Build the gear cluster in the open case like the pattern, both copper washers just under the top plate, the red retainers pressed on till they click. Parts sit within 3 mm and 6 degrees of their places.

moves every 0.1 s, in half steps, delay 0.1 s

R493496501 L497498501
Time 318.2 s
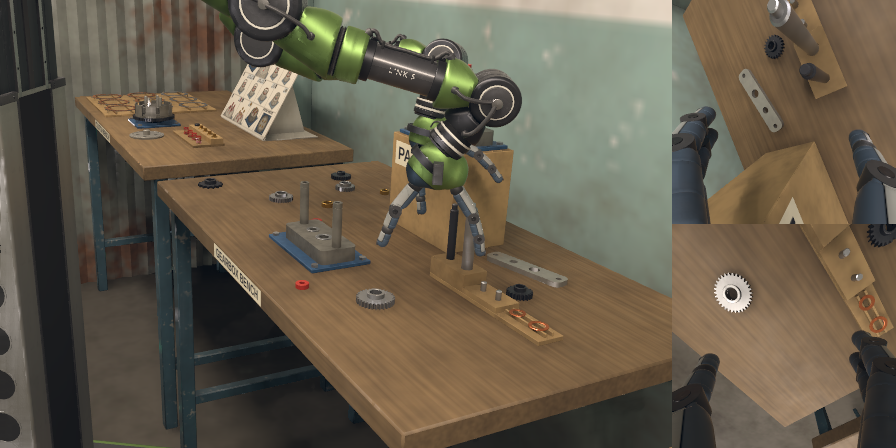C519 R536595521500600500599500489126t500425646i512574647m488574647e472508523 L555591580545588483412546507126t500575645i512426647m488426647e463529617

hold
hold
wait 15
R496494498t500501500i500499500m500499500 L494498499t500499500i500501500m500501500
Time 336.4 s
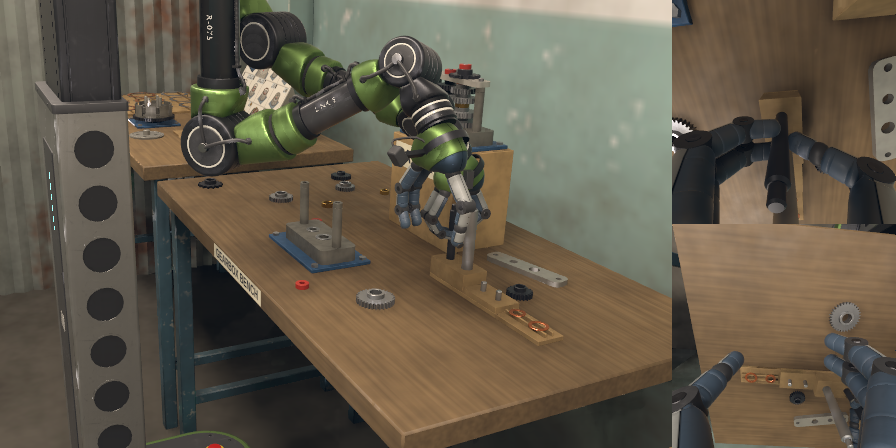C519 R535585510500600500440500580080t500451646i512548646m488548646e451565552 L553609566500600500596500529006t500512630i512488631m488489631e467529608

Lt500489492i500508495m500506495
Lt500490493
Lt500491494m500507496
hold
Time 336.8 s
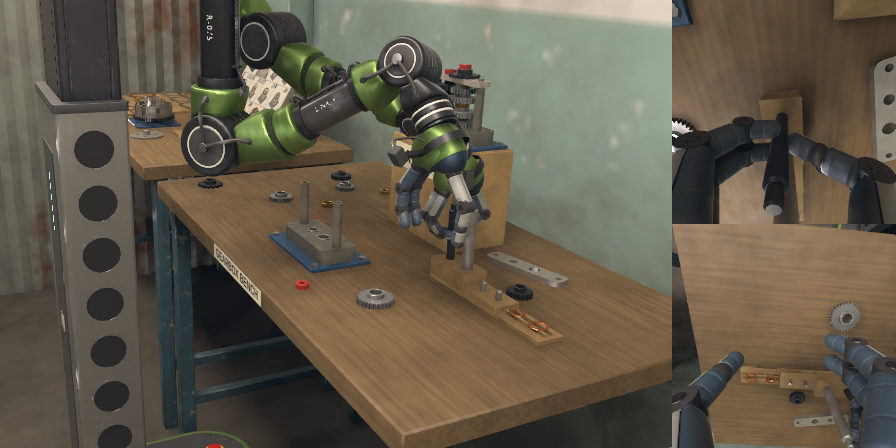C519 R535585510500600500440500580080t500451646i512548646m488548646e451565552 L552609566500600500596500529004t500510628i512488630m488489630e467529608

Lt500491495
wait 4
L497494501
hold
hold
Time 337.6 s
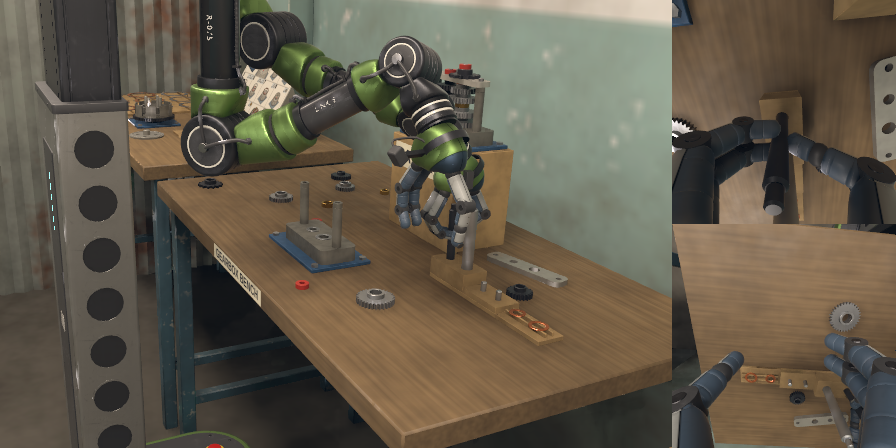C519 R535585510500600500440500580080t500451646i512548646m488548646e451565552 L553609566500600500596500529004t500510629i512488630m488489630e467529608

hold
Rt500503500i500495499m500495499 L497476503
Rt500511491i500488489m500488489 L497456503
Rt500511490i500487487m500487487 L493438506
R498498504t500513485i500488486m500488486 L482434509500496500500
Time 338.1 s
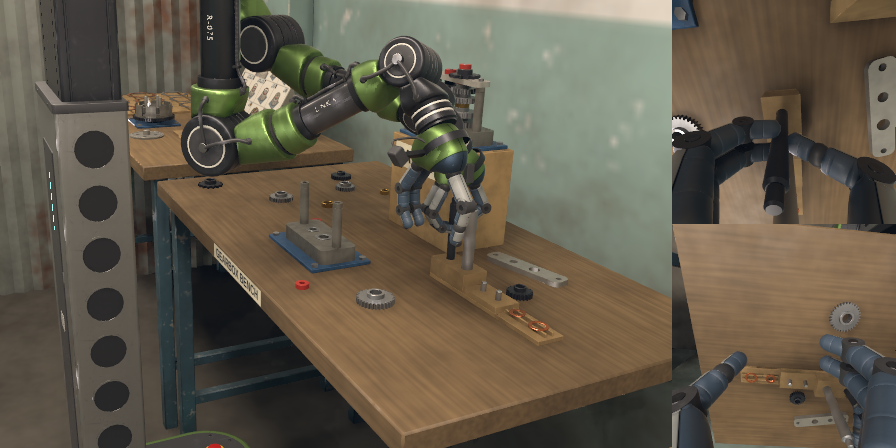C519 R535585510500600500440500580064t500457642i512539641m488539641e451565552 L553605566500600500596500529004t500510629i512488630m488489630e466531608

R504498515t500511489i500490492m500490492 L458442524498490504500
R513500530t500511493i500489496m500489496 L429454540497482505500
R524500553t500510497 L401466557496476509500
R533500571t500506498i500496499m500496499 L383474567496472509500
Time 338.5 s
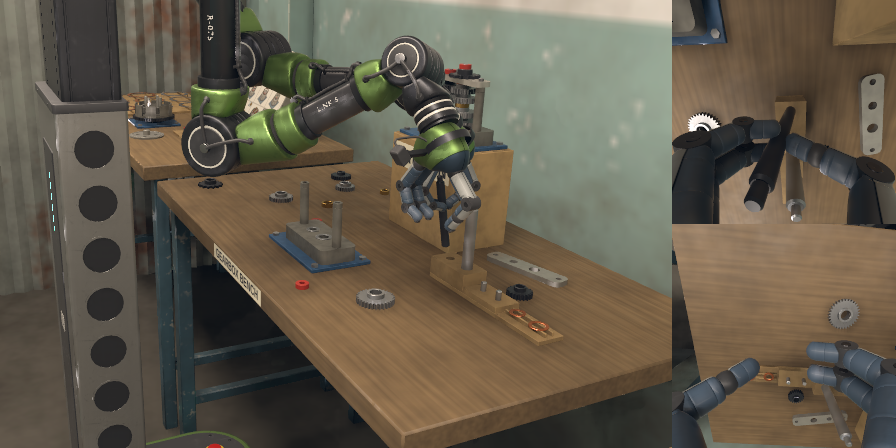C519 R536585512500600500440500580038t500471630i512526631m488526631e451565552 L546596570499600499594502535003t500509628i512488630m488489630e460539612

R542500586t500503500i500497500m500497500 L373484573497470512500
R544500591t500505498i500496499m500496499 L371490574497468512500
R547502594t500511495i500491497m500491497 L369494574496468514500
R547502594t500502500i500498500m500498500 L369496574494468513500
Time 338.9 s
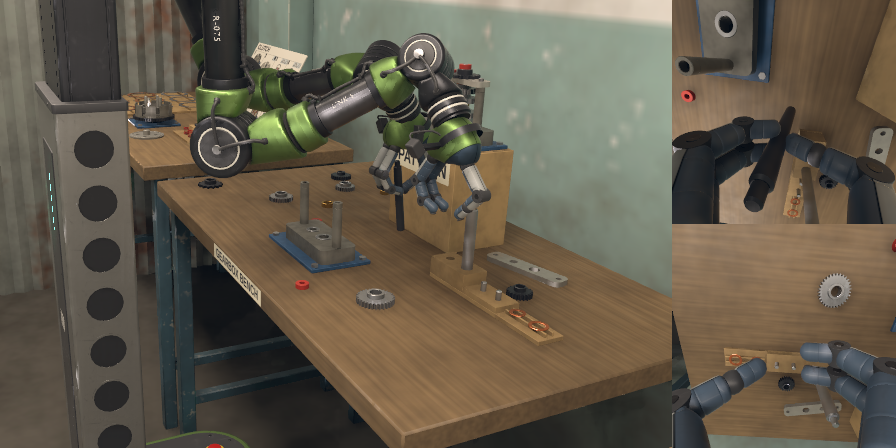C519 R544586528500600500440500580024t500479627i512520630m488520630e455565551 L524594582493600495585508551003t500509628i512488630m488489630e442554624

R547502594t500497502i500502501m500502501 L369500574494468513500
R546500596 L370504576493468510500
R545500594t500497502 L371512574493468510500
R543500588500500500500 L374518572493468510500
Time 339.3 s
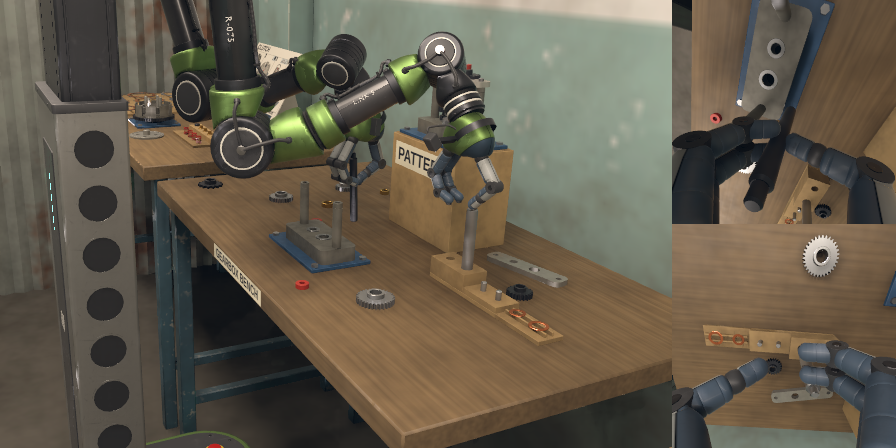C519 R551586541500600500440500580027t500477629i512521630m488521630e461565551 L506594593490599490576514563003t500509628i512488630m488489630e431560632

R534500573 L394528561496474509500
R527500556 L419532546497480507500
R514500535 L452526528497488505500
L474516514
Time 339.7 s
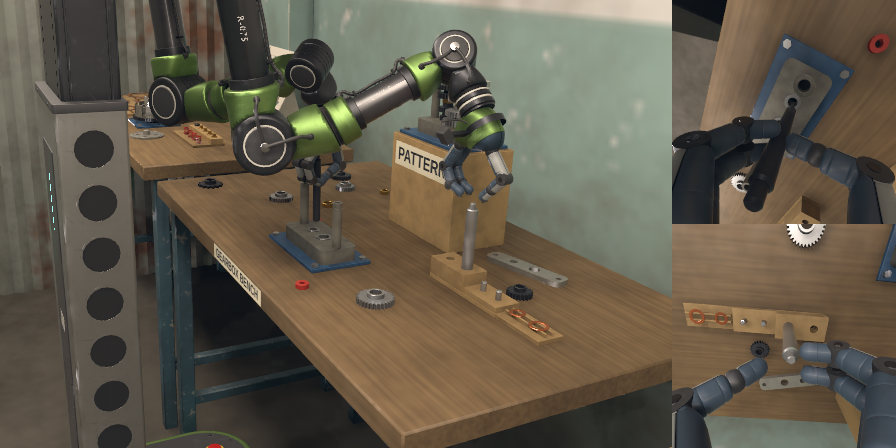C519 R557587552500600499440500580028t500477630i512522630m488522630e468565553 L490598602488598485566519573003t500509628i512488630m488489630e417564642

R501498507
hold
L497498501
hold
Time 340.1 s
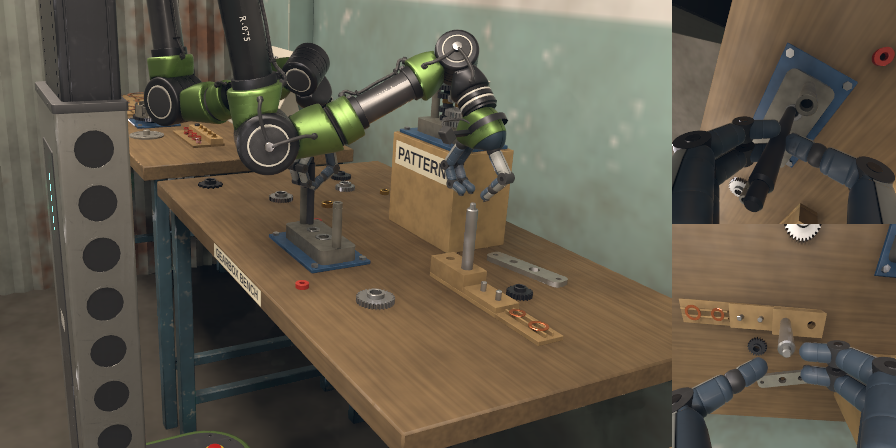C519 R558587554500600500440500580028t500477630i512522630m488522630e469564553 L488600603487598484564521574003t500509628i512488630m488489630e414565644

hold
hold
L498500499
L498502499
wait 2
L497498501
